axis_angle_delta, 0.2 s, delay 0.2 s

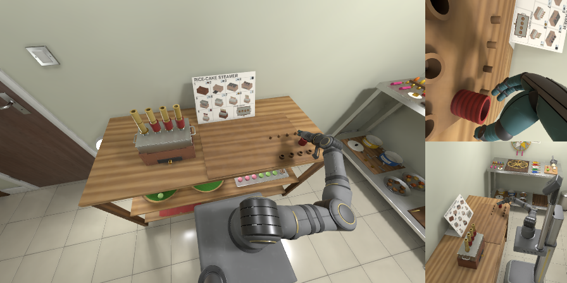R 428 -507 67, 33 -63 -71, 88 47 0, 55, tips 12 6 105, 20 73 106, 6 73 105. Base. Camera 13 142 711, 61 -12 -79, -20 -98 0

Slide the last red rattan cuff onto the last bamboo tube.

position: 0.0 0.0 -1.9; gripper: 5.5; thumb: 0.0 -0.1 0.0; index: 0.0 0.0 0.0; middle: 0.0 0.0 0.0
base: 0.0 0.0 0.0
